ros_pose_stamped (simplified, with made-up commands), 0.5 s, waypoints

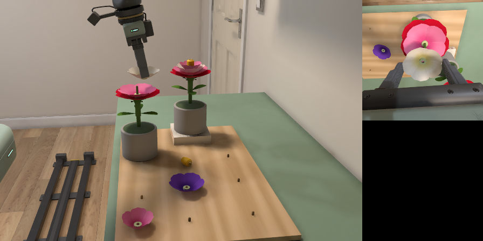R 470 195 1038, 18 2 -98, -6 100 1, 76. Base. Camera 455 -760 1275, 11 92 -37, 99 -12 0
pose: {position: {x: 0.4702, y: 0.1946, z: 1.0377}, orientation: {x: -0.030, y: 0.995, z: 0.007, w: 0.092}}
gripper: {position: 0.0760}
base: {forward: 0.0000, left: 0.0000, turn_left: 0.000}

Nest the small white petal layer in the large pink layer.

pose: {position: {x: 0.4521, y: 0.2008, z: 1.0229}, orientation: {x: -0.030, y: 0.996, z: 0.007, w: 0.089}}
gripper: {position: 0.0758}
base: {forward: 0.0000, left: 0.0001, turn_left: 0.000}
